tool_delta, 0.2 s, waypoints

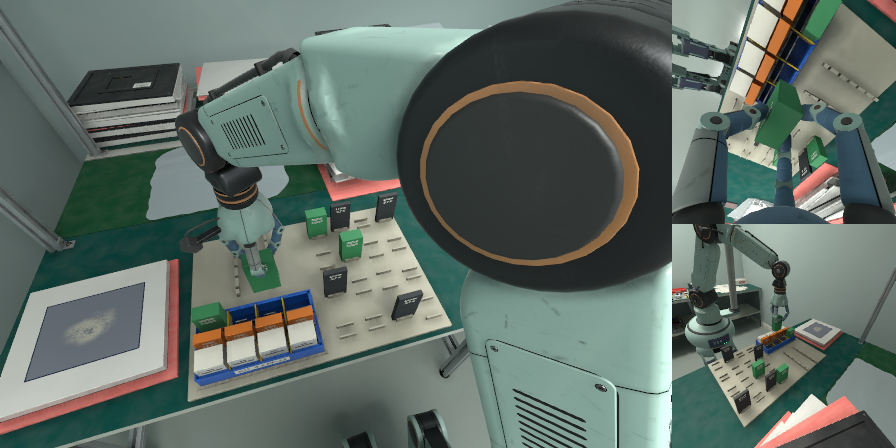R -142 462 318, 1 100 -5, -26 5 96, 35, tips 0 -28 147, 21 12 146, -20 13 146. Base. Camera 1437, 0 75 66, 100 0 0

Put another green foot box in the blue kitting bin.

R545498502500501500485t500508497i500495499m501494499 B500500500
